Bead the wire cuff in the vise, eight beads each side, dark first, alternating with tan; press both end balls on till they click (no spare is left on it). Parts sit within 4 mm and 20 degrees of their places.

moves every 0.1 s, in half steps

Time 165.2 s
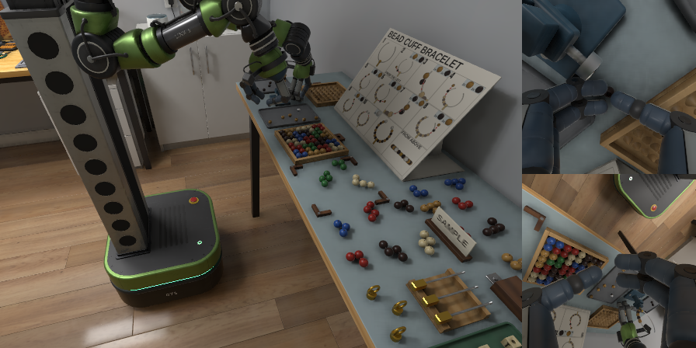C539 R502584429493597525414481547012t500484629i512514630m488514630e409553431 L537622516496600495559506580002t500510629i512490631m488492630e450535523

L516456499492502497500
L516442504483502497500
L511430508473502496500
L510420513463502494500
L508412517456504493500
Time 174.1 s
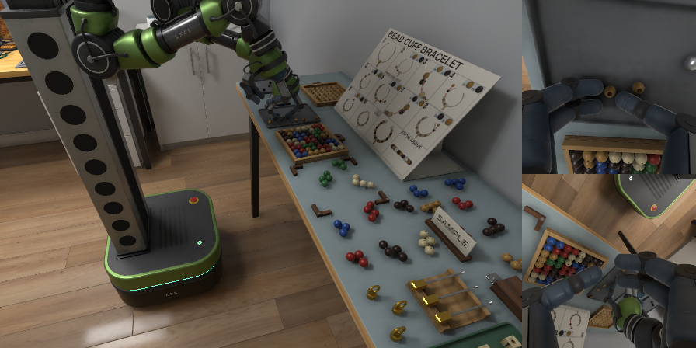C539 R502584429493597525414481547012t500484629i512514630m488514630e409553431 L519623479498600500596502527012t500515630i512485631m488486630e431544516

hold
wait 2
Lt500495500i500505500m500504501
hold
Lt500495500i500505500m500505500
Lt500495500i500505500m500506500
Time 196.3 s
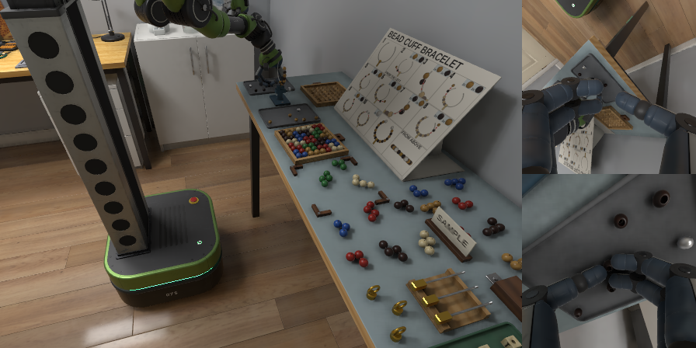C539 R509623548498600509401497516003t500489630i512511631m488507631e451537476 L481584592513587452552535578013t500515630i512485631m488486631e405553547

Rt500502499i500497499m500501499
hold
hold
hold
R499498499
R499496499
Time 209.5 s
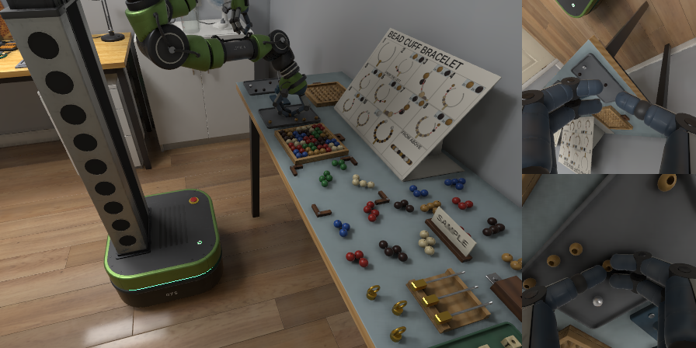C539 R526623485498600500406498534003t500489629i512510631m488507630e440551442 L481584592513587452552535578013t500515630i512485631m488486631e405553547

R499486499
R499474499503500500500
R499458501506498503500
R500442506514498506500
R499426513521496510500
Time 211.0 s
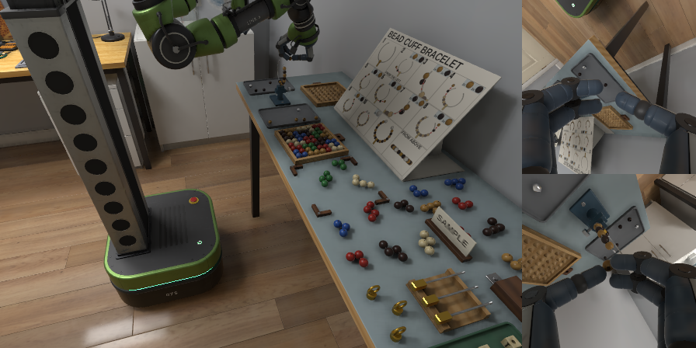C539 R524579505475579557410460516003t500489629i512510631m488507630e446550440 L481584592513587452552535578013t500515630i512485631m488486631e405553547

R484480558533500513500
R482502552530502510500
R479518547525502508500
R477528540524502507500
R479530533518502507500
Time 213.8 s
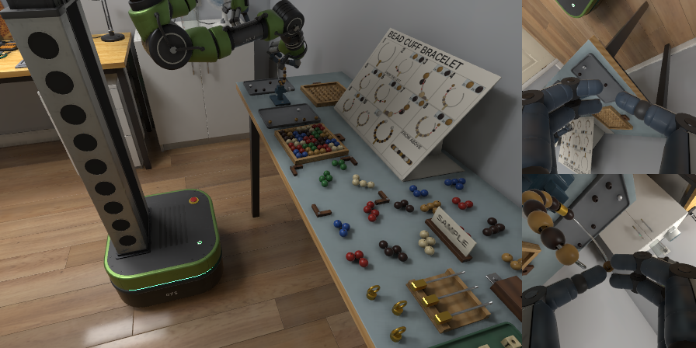C539 R516589524470560574414449505003t500489629i512510631m488507630e443551441 L481584592513587452552535578013t500515630i512485631m488486631e405553547

hold
hold
hold
hold
Ri500499500
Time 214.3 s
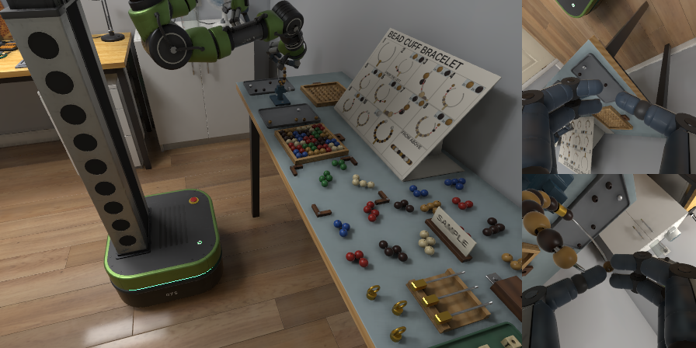C539 R516589525470560574414449505003t500489629i512510631m488507630e443551441 L481584592513587452552535578013t500515630i512485631m488486631e405553547

Rt500499500i500501500m500501500
Rt500497500i500502500m500503500
Rt500496500i500504500m500504500
Rm500506500
hold
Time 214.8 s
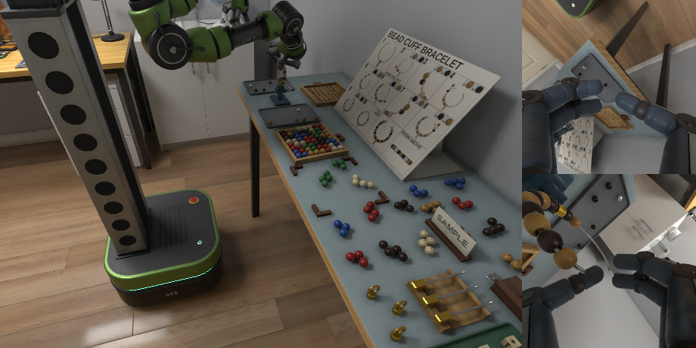C539 R516589524470560574414449505009t500485629i512513631m488511630e443551441 L481584592513587452552535578013t500515630i512485631m488486631e405553547

hold
hold
R500494494m500501500
R501488487t500500501
R501476476499502499500
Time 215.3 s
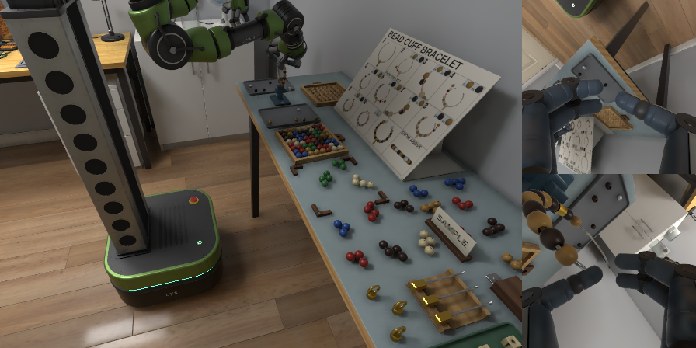C539 R516588524470560574414449505012t500485629i512514631m488514630e443551441 L481584592513587452552535578013t500515630i512485631m488486631e405553547

R500464469496504499500
R489450475487510499500
R473442484477516497500
R458442497470522496500
R446452508465526493500
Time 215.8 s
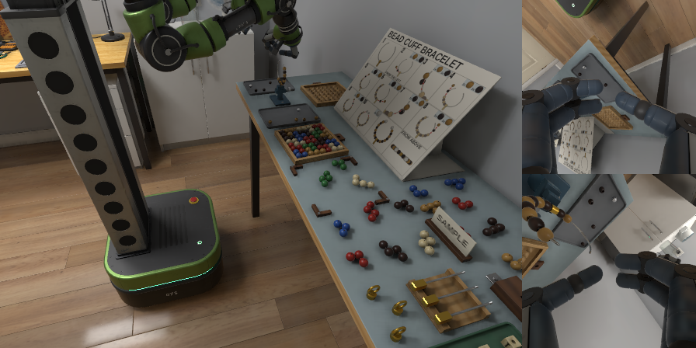C539 R513579520478569569414453520012t500485630i512514631m488514630e440552440 L481584592513587452552535578013t500515630i512485631m488486631e405553547

R438476517463528494500
R432506525460530494500
R431540533462530496500
R431566538460530497500
R436582541460530497500
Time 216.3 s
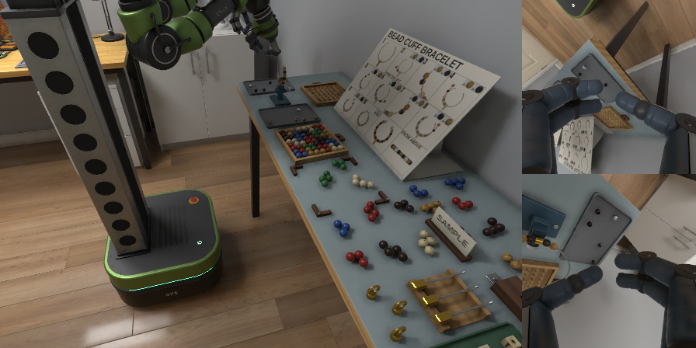C539 R500584526493586550420465549012t500485630i512514631m488514630e435552442 L481584592513587452552535578013t500515630i512485631m488486631e405553547

R445588541460530497500
R460590537460530497500
R476592535462528499500
R490588530465526499500
R501584527469524500500
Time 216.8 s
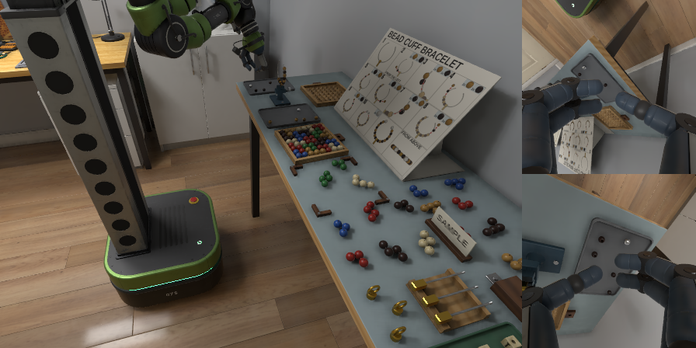C539 R494603533503596526432482571012t500485630i512514631m488514630e437550454 L481584592513587452552535578013t500515630i512485631m488486631e405553547

R506576523472522500500
R507566518475518500500
R507554513480514500500
R506544508483512500500
R504534504
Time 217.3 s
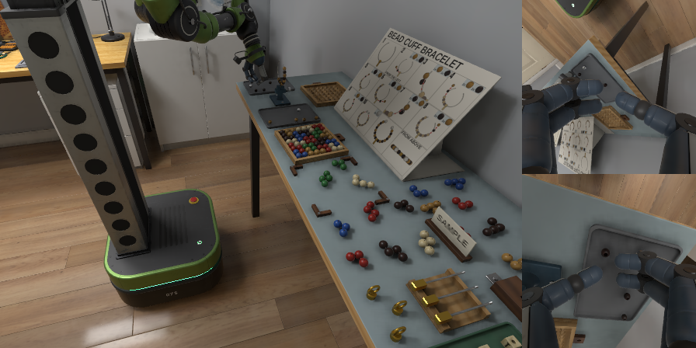C539 R496616536505599510441495580012t500485630i512514631m488514630e443543468 L481584592513587452552535578013t500515630i512485631m488486631e405553547

R503522503493506499500
R501512501497502500500
R500504500
hold
hold
R499504496
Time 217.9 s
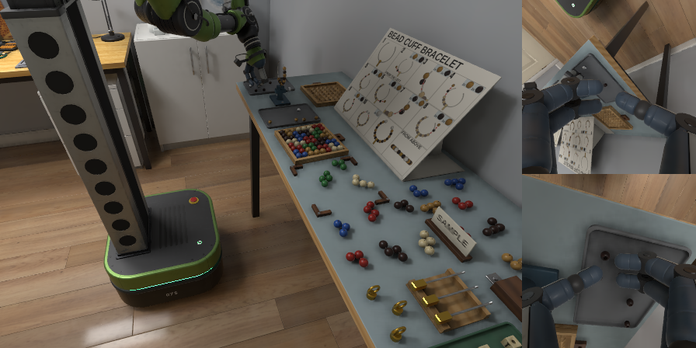C539 R496618537505600508442496581012t500485630i512514631m488514630e445541471 L481584592513587452552535578013t500515630i512485631m488486631e405553547

R500508494
R500516494
R500518494
R499518496
R500516497
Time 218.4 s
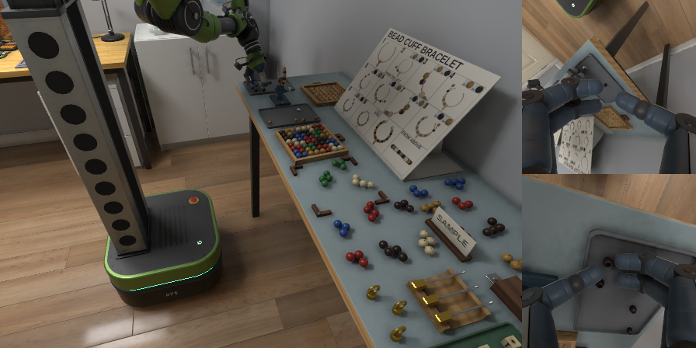C539 R496621536505600508442496581012t500485630i512514631m488514630e445541472 L481584592513587452552535578013t500515630i512485631m488486631e405553547

R500512497
R500508497
hold
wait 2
Rt500505500i500494499m500495500
hold
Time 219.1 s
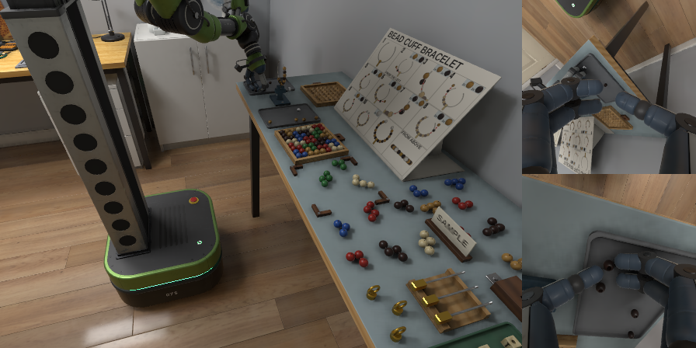C539 R496623536505600508442496581010t500486629i512513631m488514631e446541472 L481584592513587452552535578013t500515630i512485631m488486631e405553547

Rt500505500m500495500
Rt500499500i500501500m500495500
Rt500499500i500501500m500495500
Rt500501500i500499500m500498500
Rt500502499i500498499m500501499
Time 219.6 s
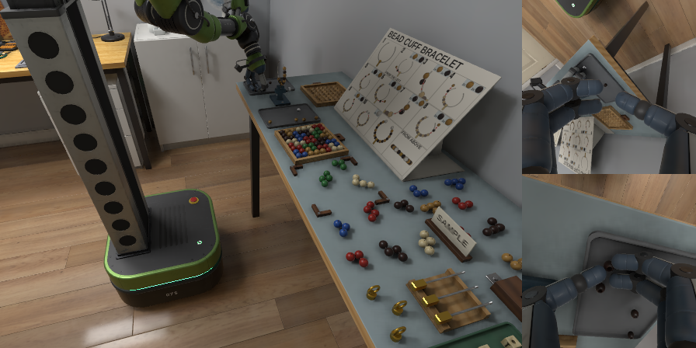C539 R496623536505600508442496581003t500488629i512511631m488506631e446541472 L481584592513587452552535578013t500515630i512485631m488486631e405553547

hold
Rt500502499i500498499
hold
hold
Rt500501500
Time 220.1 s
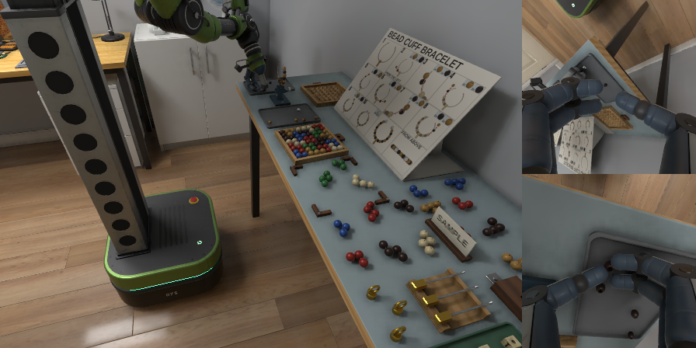C539 R496623536505600508442496581003t500490629i512511631m488508630e445541472 L481584592513587452552535578013t500515630i512485631m488486631e405553547

R499498499
R499496499
R499492499
R499484499
R497472497503498500500
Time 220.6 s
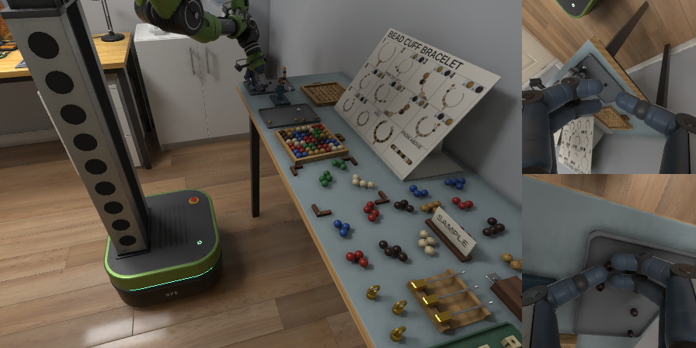C539 R496622536505600508442496581003t500490629i512511631m488508630e445541472 L481584592513587452552535578013t500515630i512485631m488486631e405553547

R494456494506496500500
R490440487513492499500
R486424480521486499500
R484410473530482496500
R486400469537478497500
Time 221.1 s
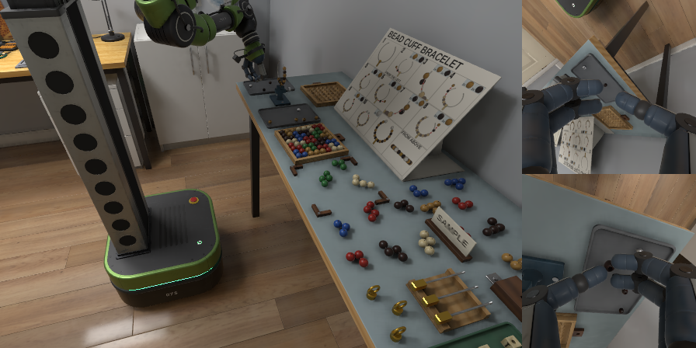C539 R495610534505598518437489577003t500490629i512511631m488508630e440547461 L481584592513587452552535578013t500515630i512485631m488486631e405553547

R494394466540474497500
R507394465541472499500
R523396463541470499500
R541398462542470500500
R554404463542472500500
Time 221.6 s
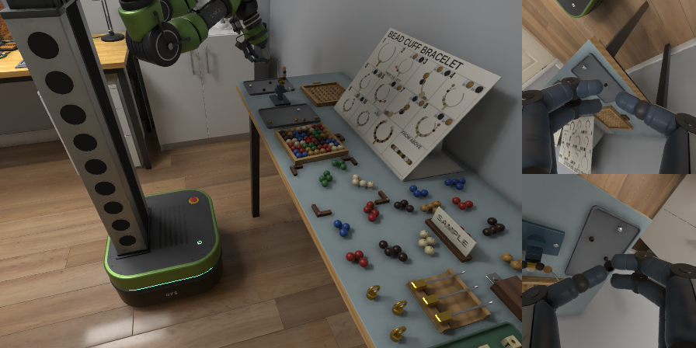C539 R497589528499589545424470557003t500490629i512511631m488508630e434552445 L481584592513587452552535578013t500515630i512485631m488486631e405553547

R562412466542472500500
R564430467540474500500
R561452470538474501500
R554476472537476503500
R547498476534478503500
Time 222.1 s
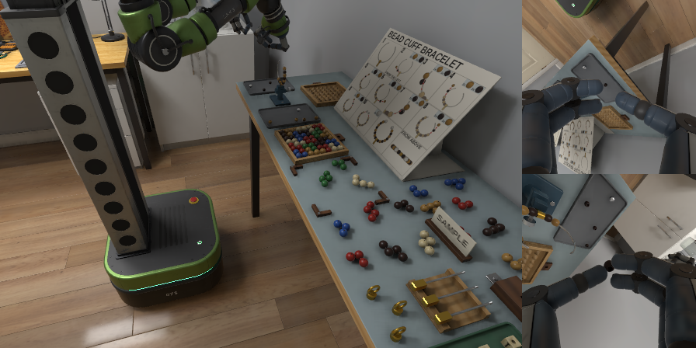C539 R509576523487574566416456532003t500490629i512511631m488508630e436552440 L481584592513587452552535578013t500515630i512485631m488486631e405553547

R540514477531480503500
R534522480528482503500
R528528483525486503500
R524528487521488501500
R518528490517490503500
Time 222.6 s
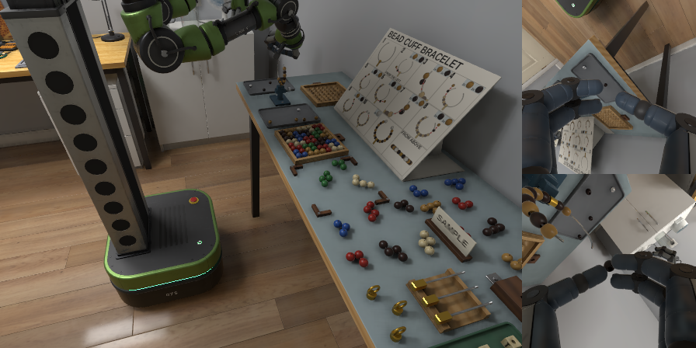C539 R516580520476559577414450512003t500490629i512511631m488508630e439552438 L481584592513587452552535578013t500515630i512485631m488486631e405553547

R516524493513492501500
R510520496510494501500
R506516497
R501510499506498500500
hold
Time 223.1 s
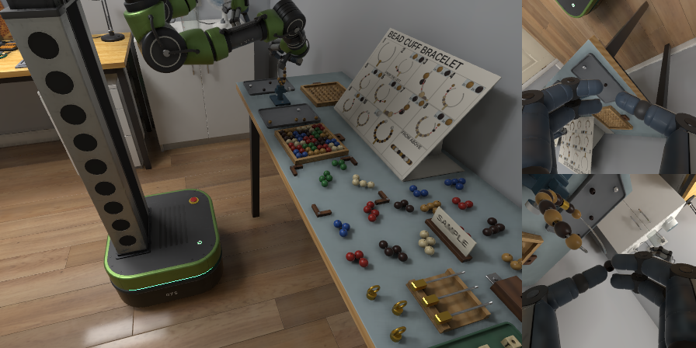C539 R518584519472554580414449505003t500490629i512511631m488508630e441552438 L481584592513587452552535578013t500515630i512485631m488486631e405553547

hold
R497500500500500500500
hold
hold
hold
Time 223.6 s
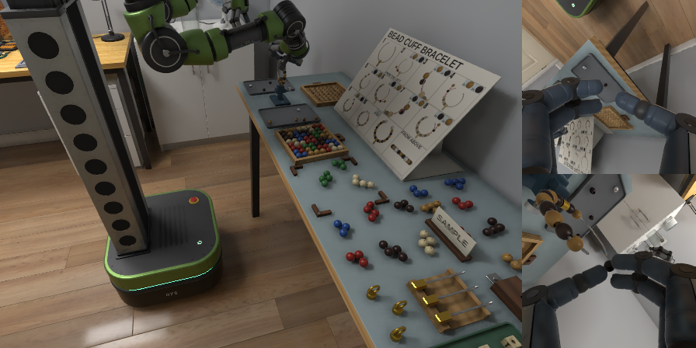C539 R518584519472553580414449504003t500490629i512511631m488508630e441552438 L481584592513587452552535578013t500515630i512485631m488486631e405553547

R497500500
R497504503
R494506506
R496508507
R494508508
R494508508
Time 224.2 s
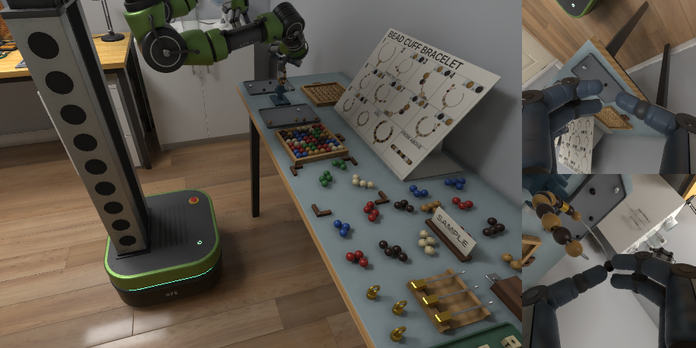C539 R517586520472553580414448504003t500490629i512511631m488508630e441552438 L481584592513587452552535578013t500515630i512485631m488486631e405553547

R494508508
R496508507
R497508508
R497506508
R496508510
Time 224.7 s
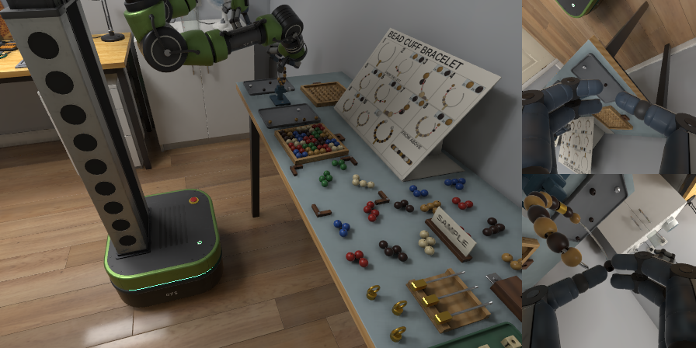C539 R517588523472553580414448504003t500490629i512511631m488508630e441552439 L481584592513587452552535578013t500515630i512485631m488486631e405553547

R496508510
R496508507
R497506506
hold
hold
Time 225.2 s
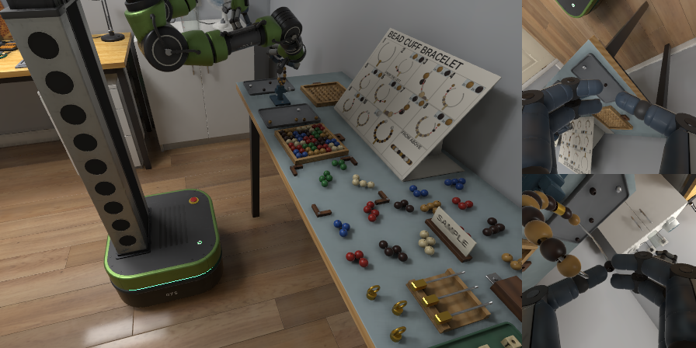C539 R516589524472553580414448504003t500490629i512511631m488508630e441552439 L481584592513587452552535578013t500515630i512485631m488486631e405553547

hold
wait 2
Rt500499500i500499500
Rt500498500i500502500m500502500
Rt500497500i500503500m500503500
Rt500496500i500504500m500504500
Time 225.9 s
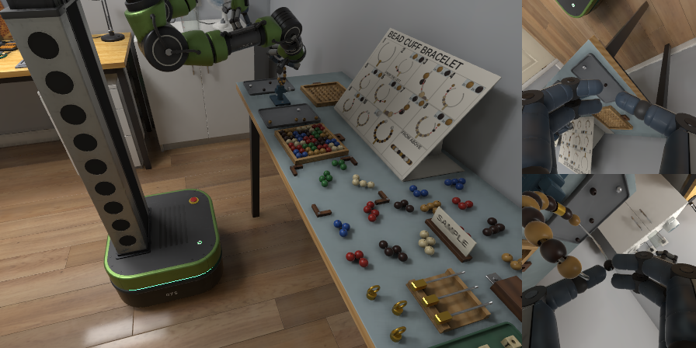C539 R516589524472553580414449504006t500488629i512512631m488509630e441552439 L481584592513587452552535578013t500515630i512485631m488486631e405553547

Ri500502500m500504500
Rm500503501
Rm500502501
R499496496
R500492492m500501500
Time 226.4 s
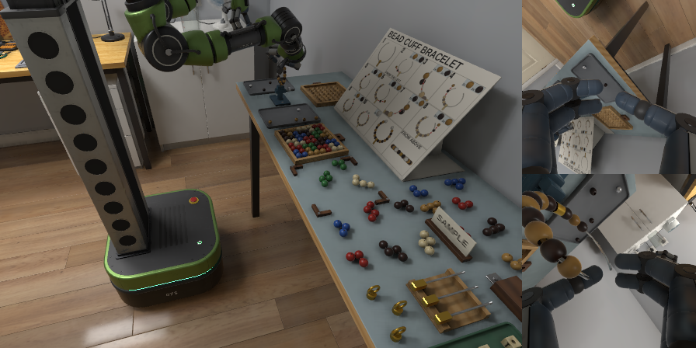C539 R516589524472553580414449504012t500485629i512514631m488513631e441552439 L481584592513587452552535578013t500515630i512485631m488486631e405553547

R503484480
R508472469497500500500
R517456458493502499500
R528442449483508497500
R535444442475512497500
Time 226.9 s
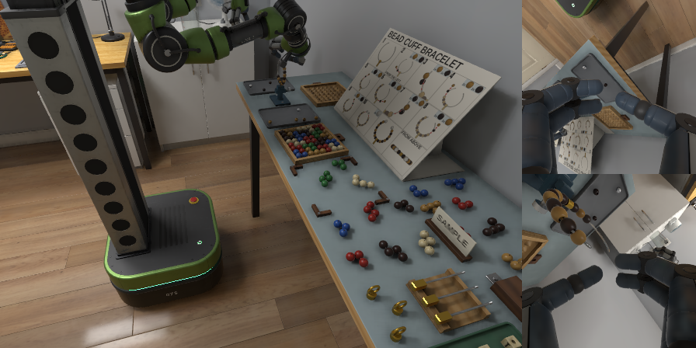C539 R520582517474558578414450509012t500485629i512514631m488514630e441552438 L481584592513587452552535578013t500515630i512485631m488486631e405553547

R535462436467516496500
R530492428462518496500
R521522422458520494500
R516546419456522496500
R511560421455522494500
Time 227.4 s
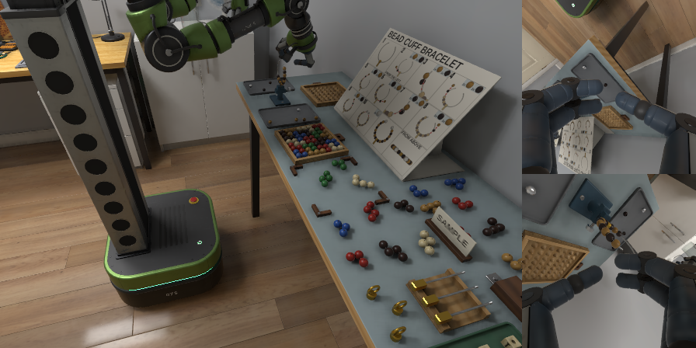C539 R526584502486577562416458533012t500485629i512514631m488514630e442552438 L481584592513587452552535578013t500515630i512485631m488486631e405553547

R511568424456522493500
R511572429456522493500
R511576435455522494500
R511578441455520494500
R510580448456520496500
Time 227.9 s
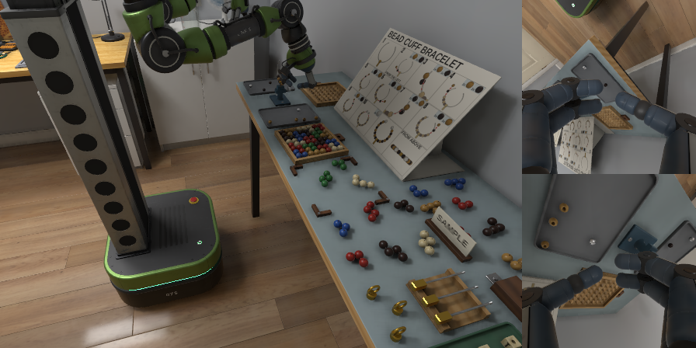C539 R529599488497593537421475556012t500485629i512514631m488514630e440552438 L481584592513587452552535578013t500515630i512485631m488486631e405553547

R507578453460518494500
R506572460465516496500
R504564467470514496500
R504554473475512497500
R503546477479508496500
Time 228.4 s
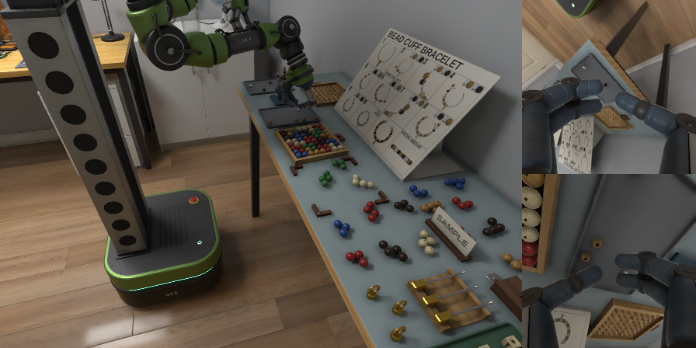C539 R530613480502599515427491568012t500485629i512514631m488514630e442551440 L481584592513587452552535578013t500515630i512485631m488486631e405553547

R501536484483506497500
R500526489
R499516493
R499508496497502500500
hold
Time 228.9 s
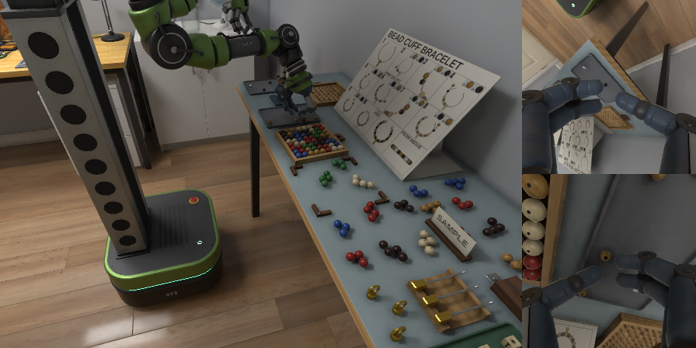C539 R531618478503600509429496570012t500485629i512514631m488514630e443551441 L481584592513587452552535578013t500515630i512485631m488486631e405553547

hold
hold
R500502497
R500508497
R500514494
R500520494
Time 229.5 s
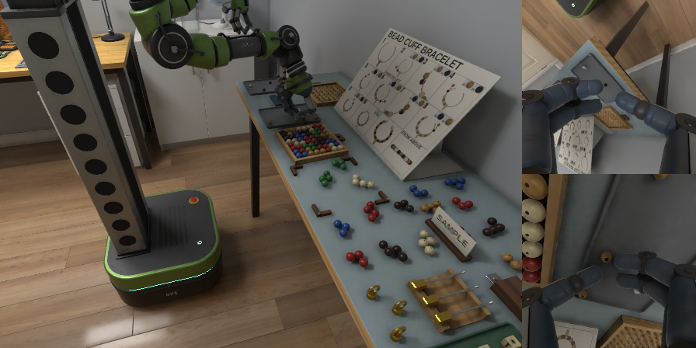C539 R531619478503600508429496570012t500485629i512514631m488514630e443551442 L481584592513587452552535578013t500515630i512485631m488486631e405553547

R499520496
R500518497
R499512499
R499508499
hold
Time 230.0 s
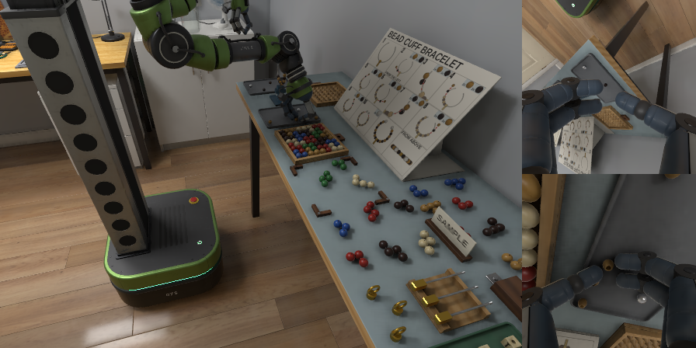C539 R531623478503600508429496570012t500485629i512514631m488514630e444551442 L481584592513587452552535578013t500515630i512485631m488486631e405553547

hold
hold
Rt500505500i500494499m500495500
hold
Rt500505500m500495500
Rt500499500i500501500m500495500
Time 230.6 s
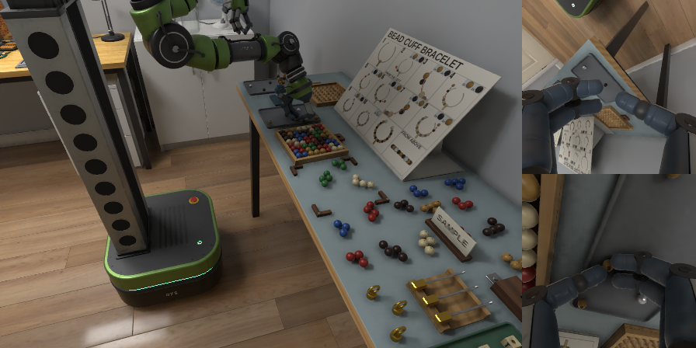C539 R531623478503600508429496570004t500489630i512510631m488509630e444551442 L481584592513587452552535578013t500515630i512485631m488486631e405553547

Rt500499500i500501500m500495500
Rt500501500i500499500m500498500
Rt500502499i500498499m500501499
hold
Rt500502499i500498499m500501500
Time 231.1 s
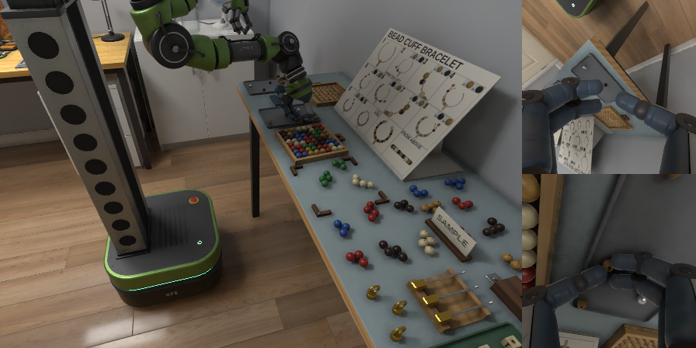C539 R531623478503600508429496570003t500489629i512511631m488508630e444551442 L481584592513587452552535578013t500515630i512485631m488486631e405553547

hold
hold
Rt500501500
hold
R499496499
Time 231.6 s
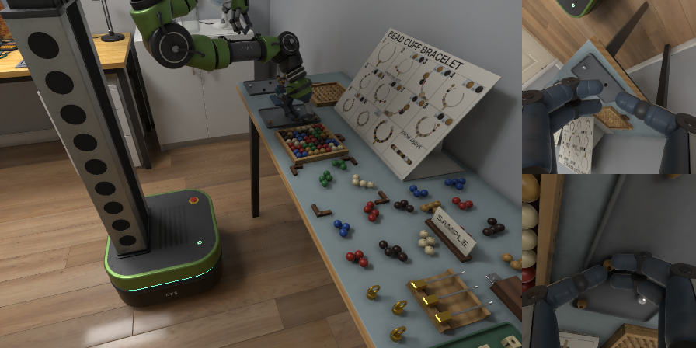C539 R531623478503600508429496570003t500489629i512511631m488508630e444551442 L481584592513587452552535578013t500515630i512485631m488486631e405553547

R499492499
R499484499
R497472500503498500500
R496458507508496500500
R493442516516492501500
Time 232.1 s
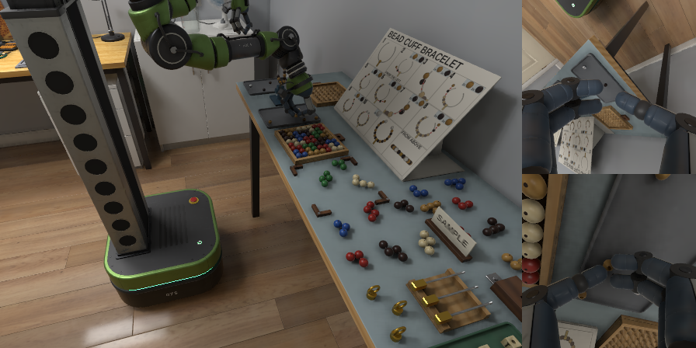C539 R531618479503599511428495569002t500490629i512510631m488508630e443551441 L481584592513587452552535578013t500515630i512485631m488486631e405553547

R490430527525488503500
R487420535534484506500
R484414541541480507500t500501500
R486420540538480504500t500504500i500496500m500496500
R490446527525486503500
